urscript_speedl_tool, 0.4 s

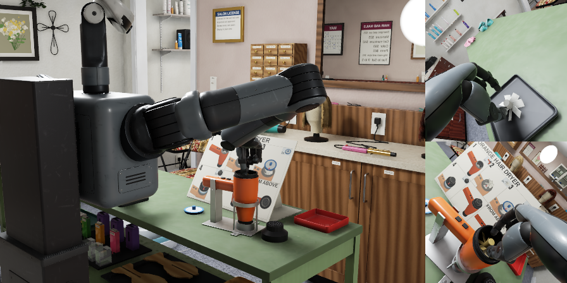R 110 357 1445, 5 99 10, 37 -11 92, 11, tips 17 27 124, 25 65 125, 6 44 75, -13 40 67. L -343 491 1750, -7 99 9, 58 11 -81, 21, tips 17 -21 123, 26 -72 125, 6 -44 75, -13 -40 67. Base. Camera 1373, 0 18 98, 100 0 0

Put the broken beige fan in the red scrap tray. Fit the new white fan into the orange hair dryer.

speedl(in_tool([-0.001, -0.001, 0.008, 0.00, 0.00, 0.00]), a=5) # right
rq_move(226) # right
set_thumb([0.000, 0.000, 0.000]) # right
set_index([0.000, 0.000, 0.000]) # right
set_middle([0.000, 0.000, 0.000]) # right
set_ring([0.000, 0.000, 0.000]) # right
speedl(in_tool([0.000, 0.000, 0.000, 0.00, 0.00, 0.00]), a=5) # left
rq_move(200) # left
set_thumb([0.000, 0.000, 0.000]) # left
set_index([0.000, 0.000, 0.000]) # left
set_middle([0.000, 0.000, 0.000]) # left
set_ring([0.000, 0.000, 0.000]) # left
set_base([0.000, 0.000, 0.000])
